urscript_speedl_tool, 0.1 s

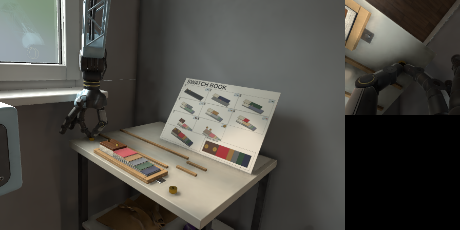R -297 322 911, 0 100 0, -98 0 17, 0, tips 0 -11 176, 30 105 171, 0 11 179, -30 107 170. Camera 1158, 2 24 97, 100 -9 0

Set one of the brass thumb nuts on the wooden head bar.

speedl(in_tool([0.003, -0.006, -0.066, -0.01, 0.00, -0.17]), a=5)
rq_move(255)
set_thumb([0.000, 0.000, 0.000])
set_index([0.000, -0.015, 0.009])
set_middle([0.000, 0.000, 0.000])
set_ring([0.000, -0.014, 0.008])
